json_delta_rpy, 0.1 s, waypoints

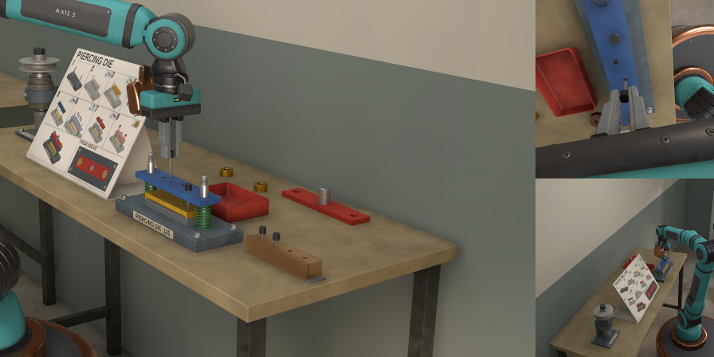R 304 -329 149, 0 0 -100, -99 14 0, 12. Base. Camera -796 -1626 590, 70 66 -28, 69 -72 3

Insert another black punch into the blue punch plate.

{"arm": {"position": {"x": 0.0, "y": 0.7, "z": -4.1}, "rotation": {"roll": 0.2, "pitch": 0.1, "yaw": 0.0}, "grip": 0.00}, "base": {"forward": -0.2, "left": 0.1, "turn_left": 0.0}}
